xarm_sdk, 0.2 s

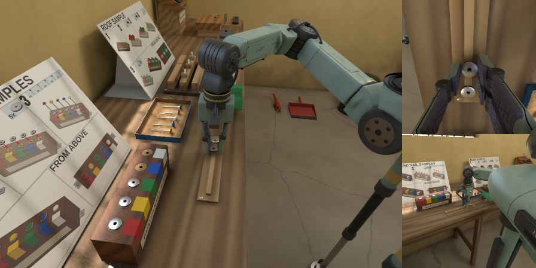R 623 132 39, 0 0 -100, 95 32 0, 22. Base. Camera 438 604 479, 34 -71 -62, -90 -44 1
arm.set_servo_cartesian([622.7, 132.2, 39.3, -179.9, -0.2, 109.0])
arm.set_gripper_position(157)
base.move(0.0, 0.0, 0.0)

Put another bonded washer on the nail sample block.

arm.set_servo_cartesian([628.6, 143.5, 66.3, -179.9, -0.2, 109.0])
arm.set_gripper_position(137)
base.move(0.2, -0.2, 0.0)
